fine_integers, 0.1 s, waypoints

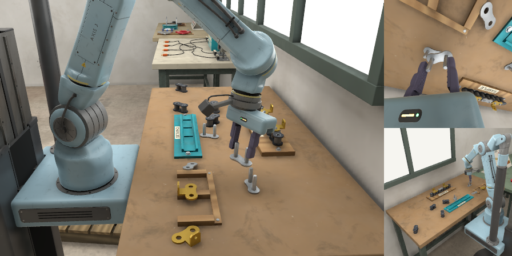R 442 -158 94, -16 -5 -99, -60 80 5, 40. Camera 316 -816 422, 4 92 -40, 100 -5 0
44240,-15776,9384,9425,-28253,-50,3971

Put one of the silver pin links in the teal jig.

41977,-10627,9527,7132,-28654,-316,3078
